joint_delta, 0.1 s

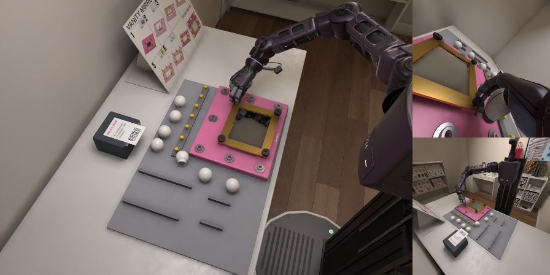R joints 74 64 -109 76 -21 43 79, 482 -278 64, 10 23 -97, 39 88 25, 18, tips 10 26 103, 20 55 105, 4 57 105, -8 34 51, -17 34 46. Torso joints 700. Base. Camera 374 517 943, 15 -55 -82, -95 -32 4

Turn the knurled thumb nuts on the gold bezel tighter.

R501535493574505388548485t506529486i498486495m500483493r500500498l500500499 B500500500
